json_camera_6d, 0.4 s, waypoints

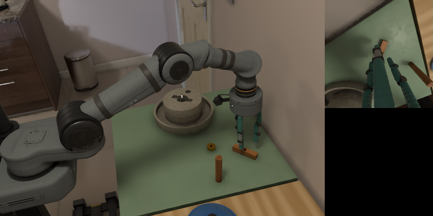R 288 108 1053, 16 79 59, 41 49 -77, 52. Camera 1593, -11 -79 -60
{"arm": {"position": [0.288, 0.108, 1.053], "rotation": [0.901, -0.359, 0.244, 0.405, 0.492, -0.771], "gripper": 0.052}}

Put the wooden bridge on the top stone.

{"arm": {"position": [0.295, 0.132, 1.066], "rotation": [0.920, -0.311, 0.237, 0.374, 0.524, -0.765], "gripper": 0.052}}
